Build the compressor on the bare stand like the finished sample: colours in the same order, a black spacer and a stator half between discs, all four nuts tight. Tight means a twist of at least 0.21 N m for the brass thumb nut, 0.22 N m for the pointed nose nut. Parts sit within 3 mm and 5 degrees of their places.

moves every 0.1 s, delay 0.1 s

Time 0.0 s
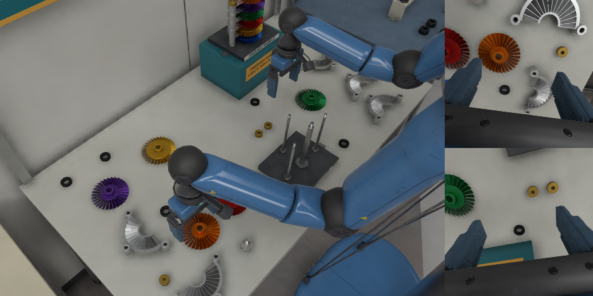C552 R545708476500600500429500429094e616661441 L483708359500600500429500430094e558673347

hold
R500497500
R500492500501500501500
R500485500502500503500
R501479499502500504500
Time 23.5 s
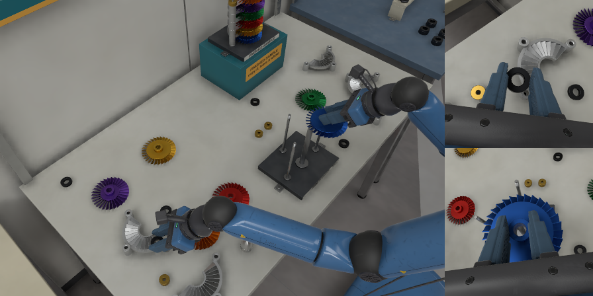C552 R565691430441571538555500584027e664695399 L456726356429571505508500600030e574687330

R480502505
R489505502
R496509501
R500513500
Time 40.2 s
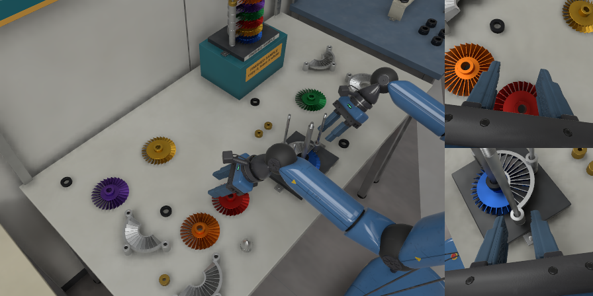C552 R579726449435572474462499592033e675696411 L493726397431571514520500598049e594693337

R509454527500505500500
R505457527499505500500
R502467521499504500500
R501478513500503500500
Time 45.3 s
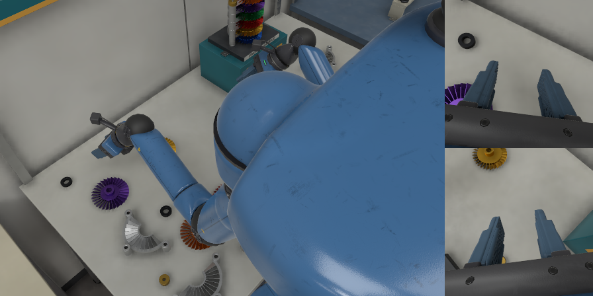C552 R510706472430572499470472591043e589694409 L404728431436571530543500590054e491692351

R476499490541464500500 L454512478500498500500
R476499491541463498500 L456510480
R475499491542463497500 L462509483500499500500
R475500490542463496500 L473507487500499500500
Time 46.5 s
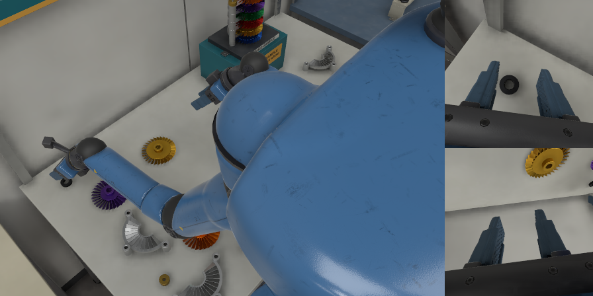C552 R478709460432571519477503403043e577693403 L378735418435571528540500592051e478687353

R481516493540463487500
R482516493540463487500
R481516492540463486500
R481516492539464485500
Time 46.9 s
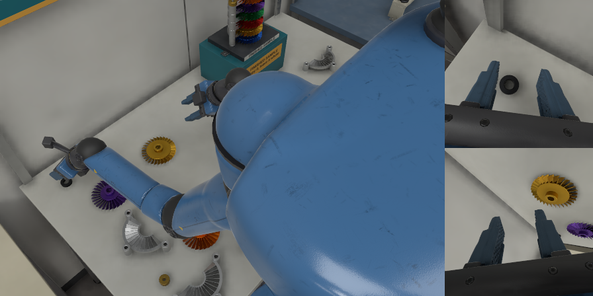C552 R469717457434571525536558427043e574692401 L378735418435571528540500592051e478687353

R481516493539464484500
R481516493539463482500
R481515492538463481500
R481516492537464481500
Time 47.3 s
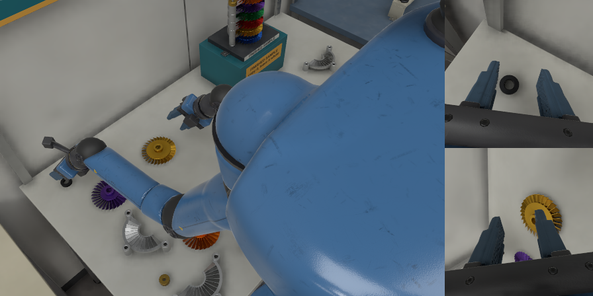C552 R460724453437571531575566501043e568690400 L378735418435571528540500592051e478687353

R481516492537464481500
R483515492535465480500
R484513493531468481500
R488510495523477486500
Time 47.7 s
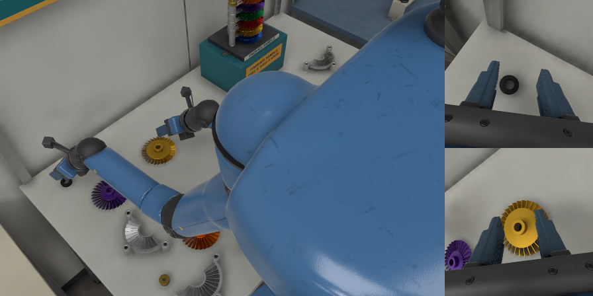C552 R452732450440571537569522569043e561686400 L378735418435571528540500592051e478687353

R493506497515486491500
R497502499507493496500
hold
R501500500
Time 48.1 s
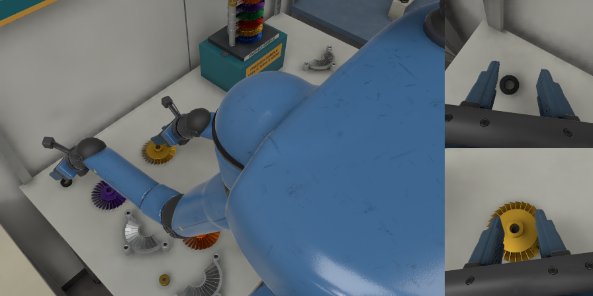C552 R449734449441570539555500583043e558685399 L378735418435571528540500592051e478687353

hold
R500501499 L500501500
R494504498 L499507498
R489508498 L497514496
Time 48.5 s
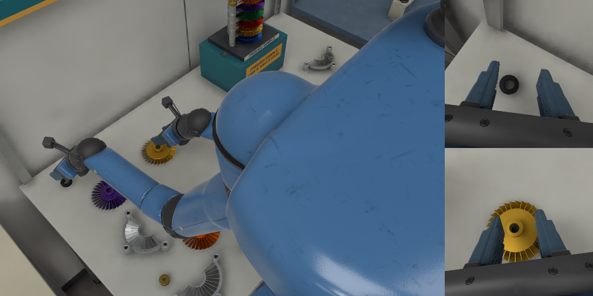C552 R448735449441571539555500583043e557684399 L378736418435571528540500592051e478687353

R490516498500499500500 L496521496
R493524498 L497525497
R496521499 L499520498
R499513500499500500460 L500512499500500500460
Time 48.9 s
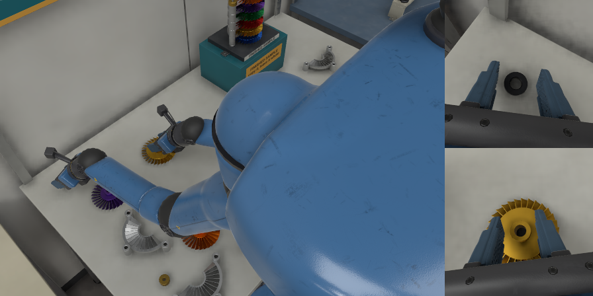C552 R444744448441571539555500584043e552680401 L376746417435571528540500592051e476686353

R501506500500500500460 L501505499500500500460
R501502500500500500460 L501502499500500500460
R501500499500500500461 L501500500
L500499500500500500460
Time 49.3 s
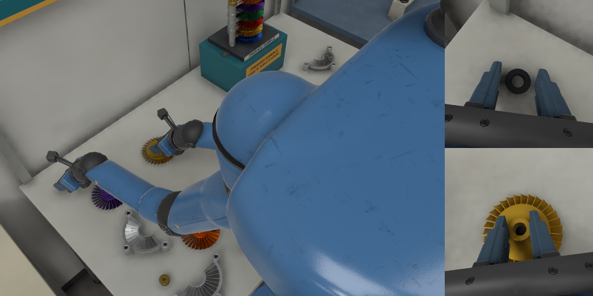C552 R445746448441571539555500584029e551680401 L376748417435571528540500592032e476686353

L500500500500500500468
hold
hold
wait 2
R500487500 L500486500
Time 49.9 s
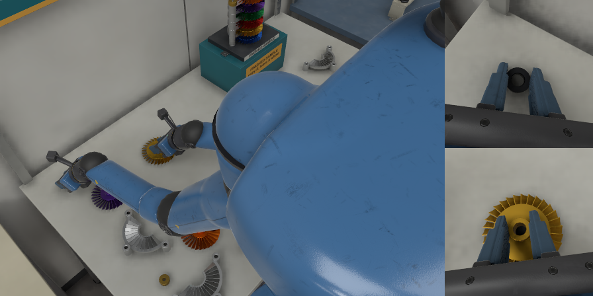C552 R445746448441571539555500584029e552680401 L376748417435571528540500592031e476686353

R499475500 L500473500
R500470500 L500468500
R500473500 L501470500
R500484500 L500481500
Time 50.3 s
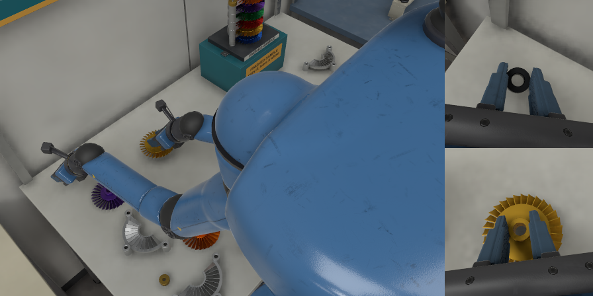C552 R444734448441571539555500584029e554682400 L376735417435571528540500592031e478687352

R500494500
hold
L500500500
R500498500 L502498500
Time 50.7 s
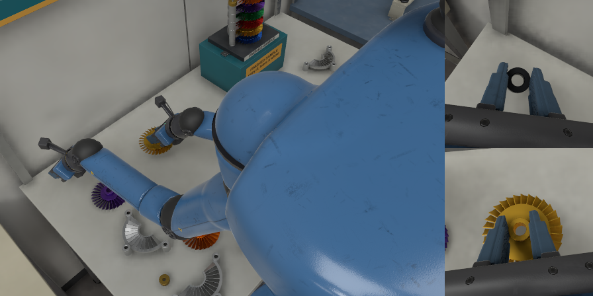C552 R444733448441571539555500584029e554682400 L376734417435571528540500592031e478687352

R500490500 L509495502500499500500
R501479500 L517491504500497500500
R501463500 L528486507500496501500
R501449500500501500500 L535483510500496501500
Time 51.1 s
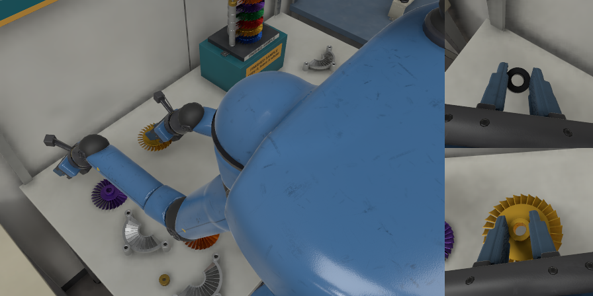C552 R444724448441571539555500584029e555682400 L384730419434571526537500593031e483690351

R500442500 L530485508500496500500
R500444499 L521490505500497500500
R499458499 L510495503
R499473500
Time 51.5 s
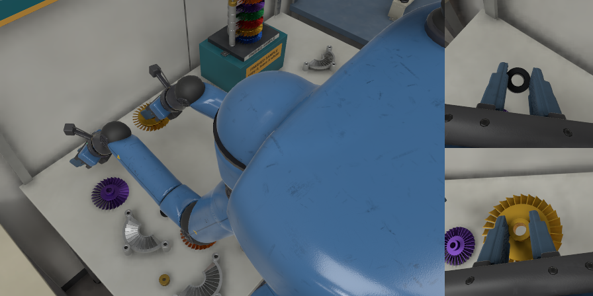C552 R445701448441571539555500583029e552680401 L393726421433570523533500595031e489692351

R499487500
R500496500
hold
hold
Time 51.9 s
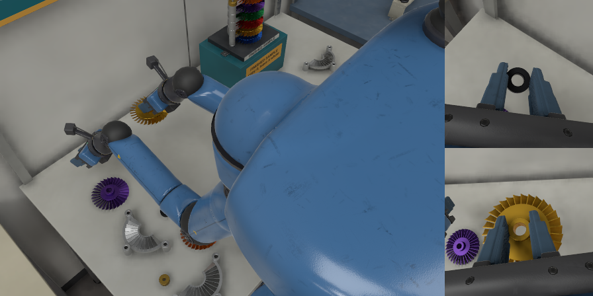C552 R444698448441571539555500583029e551680401 L393726421433570523533500594031e488692351

hold
hold
B498497502
B496492505
B492487509
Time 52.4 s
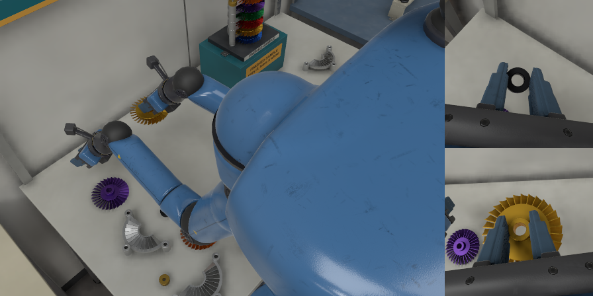C552 R444698447441571539555500584029e553680401 L393726421433571523532500595031e490692350

B489481513
B486476516
B484471519
B481466522
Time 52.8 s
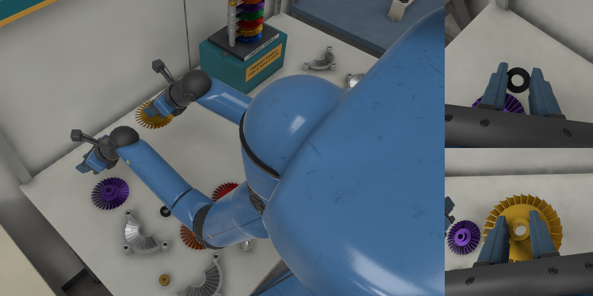C552 R450698443440571536551500586029e561680401 L401726414432570520528500596031e501692347

B479462525
B478459527
B476456530
B474453532
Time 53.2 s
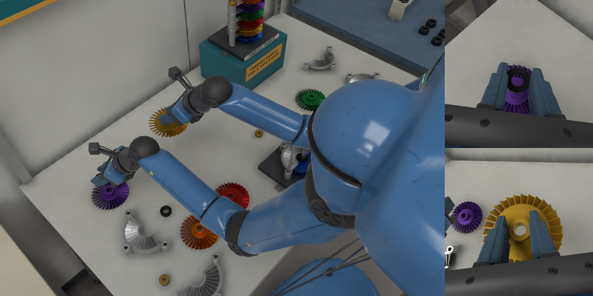C552 R462698434437571531544500590029e577680401 L415726401431570514520500598031e522692343

B473451533
B472449533
B472448534
R501499501 B472447535
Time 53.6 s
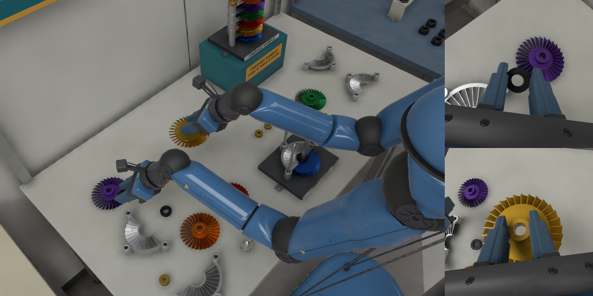C552 R478698425434571525535500594029e596680404 L435726387429570507510500599031e547692340

B472448534
B472449534
B473451533
B474453531
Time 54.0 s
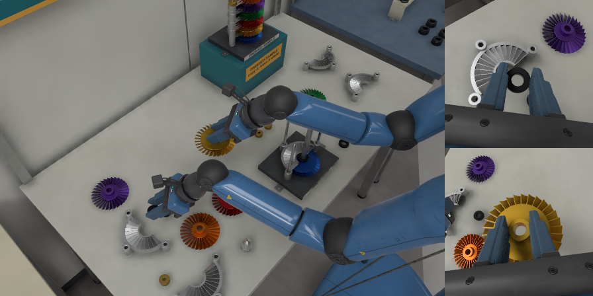C552 R496698417431571517524500597029e615680409 L457726375429570499499500600031e573692340

B475455530
B477459528
B479463525
B482466522
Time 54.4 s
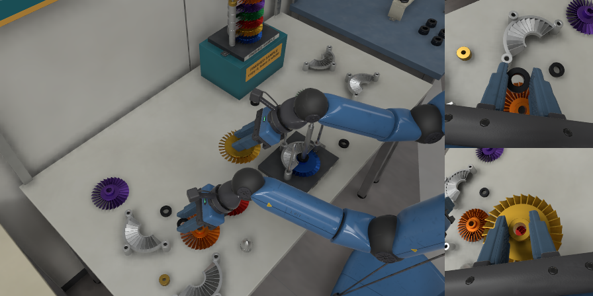C552 R511698412430571511516500599029e630680414 L476726366429570493490500600031e594692342

B484470519
B486476516
B489482513
B492487509
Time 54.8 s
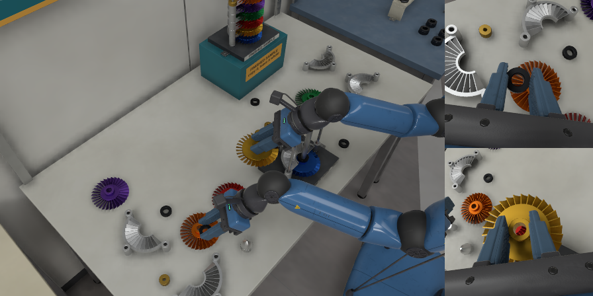C552 R521698410430571507510500599029e638680418 L489726362430570489485500599031e607692345

B495492506
hold
hold
hold
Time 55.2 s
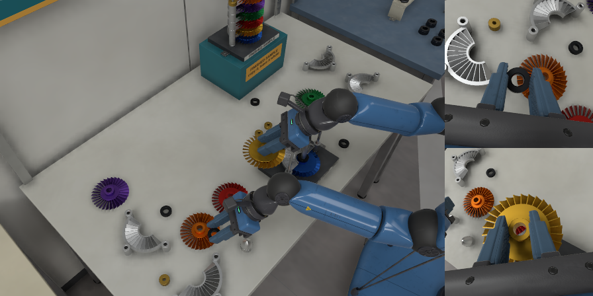C552 R524698409430571506508500600029e640680419 L492726361430570488483500599031e609692345

hold
hold
R503498500
R508495500500501500500
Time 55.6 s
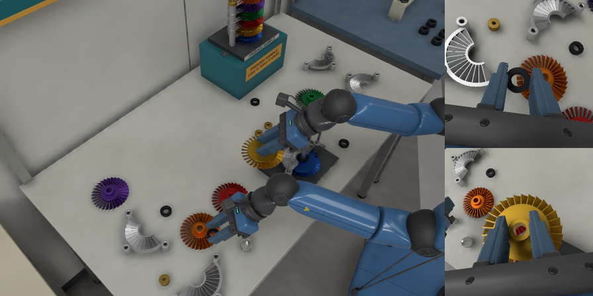C552 R523698409430571506509500600029e640680419 L491726361430570488483500599031e609692345

R516491499500503500500
R529485498500505500500
R541479498500507500500
R549477502500509500500
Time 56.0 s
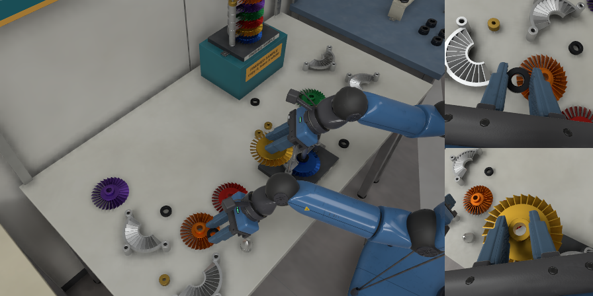C552 R533693408430571510514500599029e647685418 L491726361430570488483500599031e609692345

R553480507500510500500
R551489517500510500500
R547499527500510500500
R542506534500510500500
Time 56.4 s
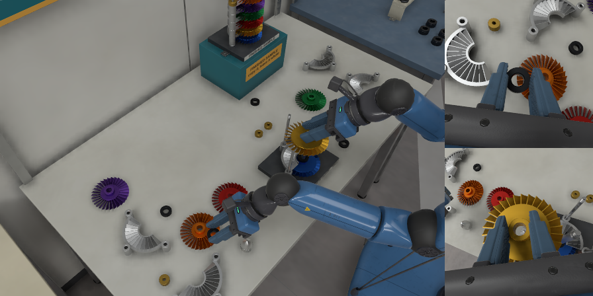C552 R556686414432570519528501596029e661692420 L492726361430570488483500599031e609692345

R536509535501508499500
R527508527501506499500
R518505517500504500500
R509502508
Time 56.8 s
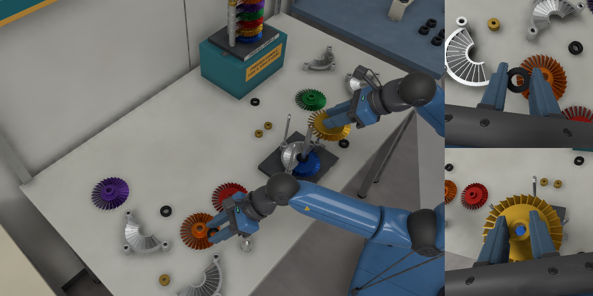C552 R570690427434571527538500592029e672696424 L491726361430570488483500599031e609692345

R502501502500501500500
hold
hold
R494499502
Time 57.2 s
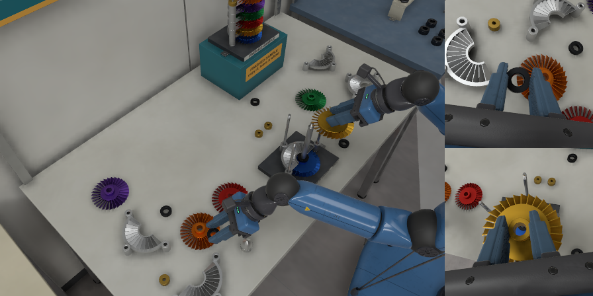C552 R571690428435571528539500592029e672696424 L491726361430570488483500599031e609692345

R487499504
R479500506
R474501507
R479502506
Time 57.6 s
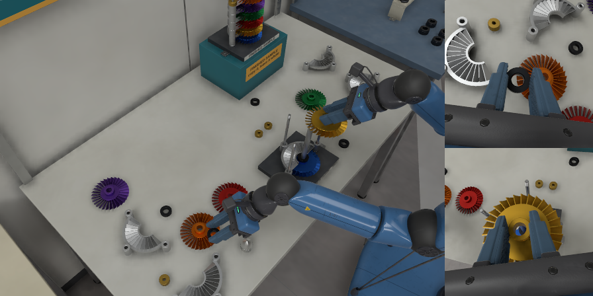C552 R563690430435571528539500592029e665694424 L492726361430570488483500599031e609692345

R487505504
R495509502
R500513500
R502515499
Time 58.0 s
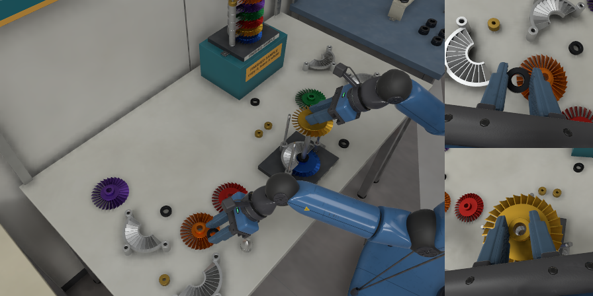C552 R558694431435571528539500592029e665694425 L491726361430570488483500599031e609692345

R501515500
R500512500
R500509500
hold
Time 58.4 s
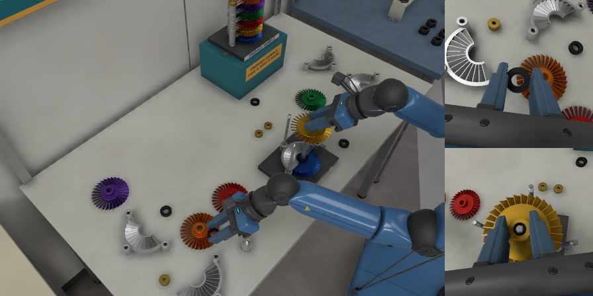C552 R558700431435571528539500592029e667695425 L491726361430570488483500599031e609692345

R501500500
hold
hold
R500507500
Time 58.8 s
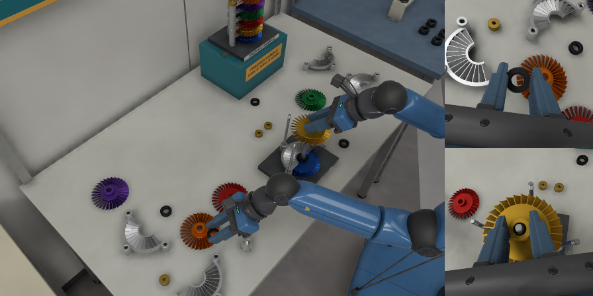C552 R558701431435571528539500592029e668695425 L491726361430570488483500599031e609692345

R500517500
R501528500
R501536500
R500542500
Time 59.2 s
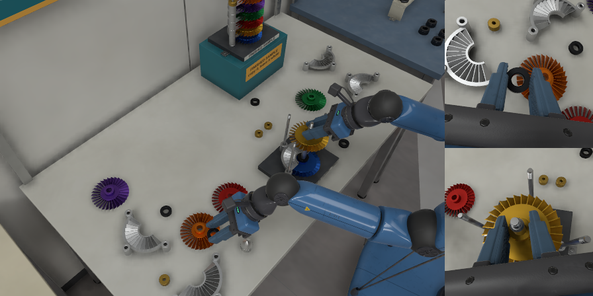C552 R558713431435571528539500592029e672696426 L491726361430570488483500599031e609692345

R500541500
R501536499
R501529499
R501519500
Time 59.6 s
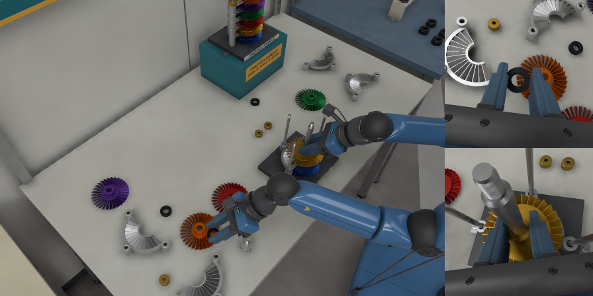C552 R558730431435571528539500592029e675697426 L491726361430570488483500599031e609692345

R501509500500500500515
R500503500500500500512
hold
hold
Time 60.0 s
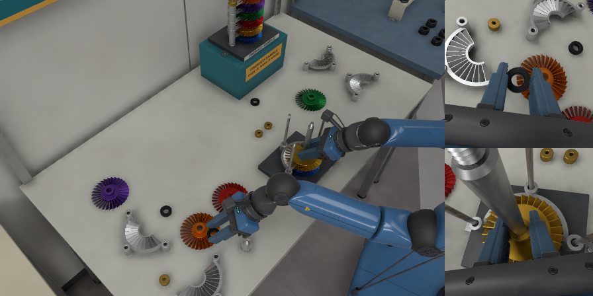C552 R558732431435570528539500592029e676697426 L492726361430570488483500599031e609692345

hold
hold
R501498500 L501499501
R505494498 L507494505500502500500
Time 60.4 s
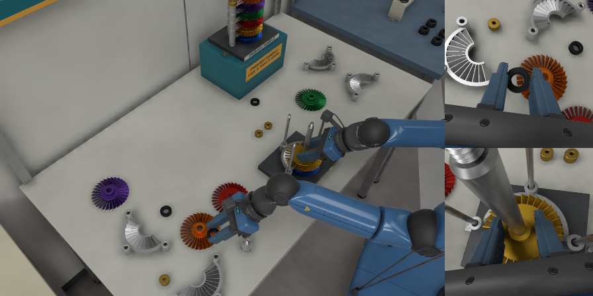C552 R558732431435571528539500592041e676697426 L491726361430570488483500599031e609692345

R511489496500501500494 L515488510500504500500
R518482495498502501500 L526480519500507500500
R525476495495505502500 L536473527500510500500
R530476502487512505500 L542468532500512500500
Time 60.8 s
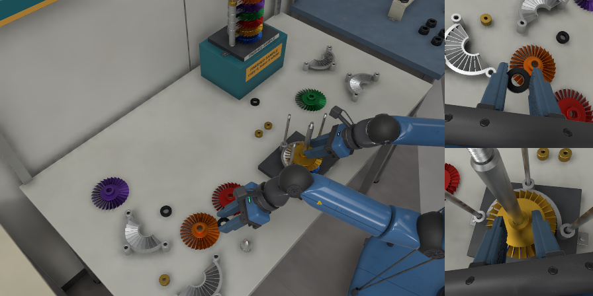C552 R566725429435571528543504590035e682698427 L502718369429570496494500600030e617695344

R531478511478519509500 L545465534500513500500
R531482519469526511500 L545465535500513500500
R531485524464531512500 L546465535500513499500
R531486526462533512500 L546466535500513499500
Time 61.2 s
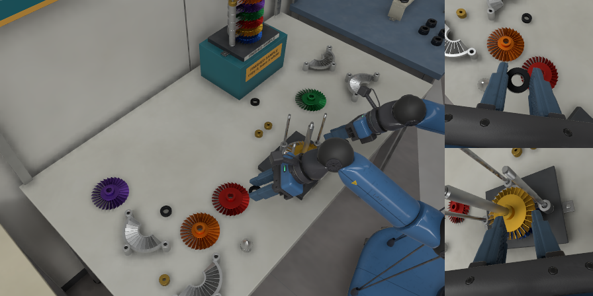C552 R580716437433571521568547556035e695699429 L523702384430570510514500599030e626697344

R531486526461534511500 L545467536500513500500
R531486526461534510500 L544471538500513500500
R531486526461534508500 L542477541500513499500
R530489528460533507500 L537489548500514499500
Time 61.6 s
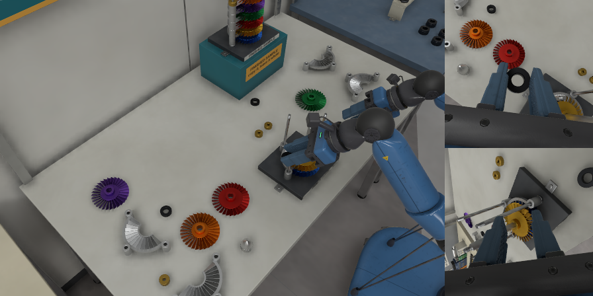C552 R594710448431571513568570480035e707698427 L543689401433570523533501594030e630697347

R528493529460533506500 L532499554500514499500
R525500531460534505500 L528506556501513500500
R521506534460534504500 L524509553501511500500
R520511536460533502500 L518508539500508500500
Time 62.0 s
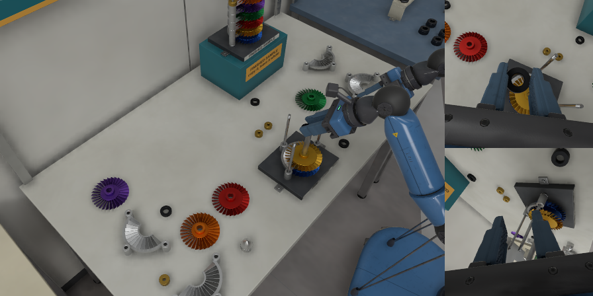C552 R606709462429571504534540415035e709698420 L555691425439571535550500587030e630696352

R519512536460533501500 L512504525500506500500
R519513536460534500500 L506502512
R519513536460534499500 L501501504
R519513536460533498500
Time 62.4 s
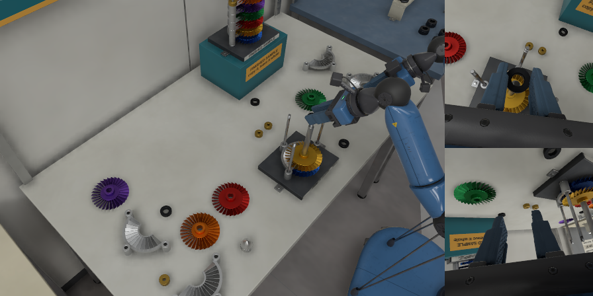C552 R614715479429570496484478404035e702699421 L559692432441571538555500584030e630696354

R519513537460533496500
R519513537460534495500
R520513536460534494500
R520513536460533493500
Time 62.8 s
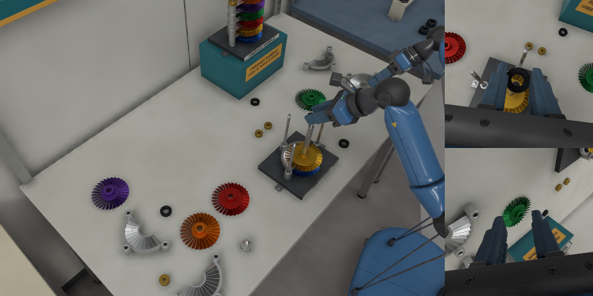C552 R623721495430570488441433454035e695699431 L558692432441571538555500584030e630696354

R519513536460533492500
R519513537461534490500
R520513537461534489500
R520512536461533488500
